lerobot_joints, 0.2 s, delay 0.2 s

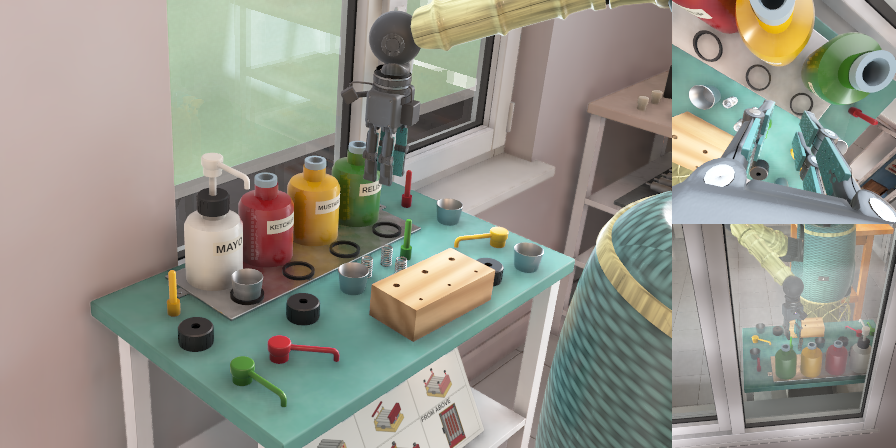R joints 132 28 44 96 -54 -68 19, 780 -143 151, 1 0 -100, 45 -89 1, 36. Torso joints 453. Camera -298 719 751, 72 -51 -46, -56 -83 5
{"j1.pos": 132.3, "j2.pos": 28.2, "j3.pos": 44.4, "j4.pos": 95.9, "j5.pos": -53.9, "j6.pos": -68.1, "j7.pos": 18.8, "grip.pos": 32, "t1.pos": 452.9}

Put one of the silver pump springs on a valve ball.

{"j1.pos": 129.7, "j2.pos": 27.4, "j3.pos": 44.8, "j4.pos": 103.8, "j5.pos": -58.7, "j6.pos": -62.2, "j7.pos": 14.8, "grip.pos": 32, "t1.pos": 454.2}
